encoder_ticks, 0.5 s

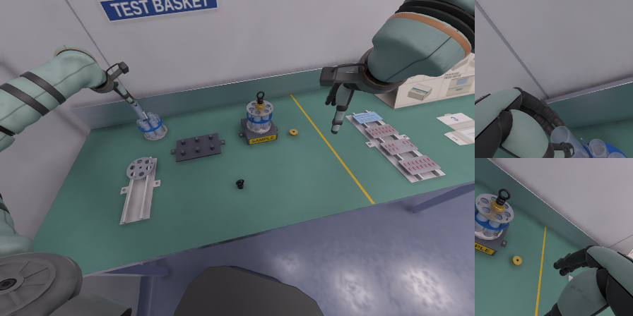R joints 134 63 -99 115 -121 82 -121, 527 -99 230, 0 0 -100, 100 0 0, 81, tips 13 -10 103, 18 89 104, 3 90 105. L joints 55 90 -33 84 87 -80 97, 600 542 148, 22 -16 -96, -58 -81 0, 18, tips 13 -23 105, 18 -55 105, 3 -54 106. Torso joints 160. Base. Camera 198 23 464, 57 19 -80, 24 -97 -6
3574,2768,922,3355,675,2979,675,81,13,-10,103,18,89,104,3,90,105,2673,3069,1668,3008,3033,1138,3151,18,13,-23,105,18,-55,105,3,-54,106,160,0,0,2048

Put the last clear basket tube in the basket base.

3574,2769,922,3355,674,2979,675,81,13,-10,103,18,89,104,3,90,105,2617,3044,1655,3014,2967,1211,3166,4,13,-34,102,17,-48,103,4,-50,104,160,0,0,2048
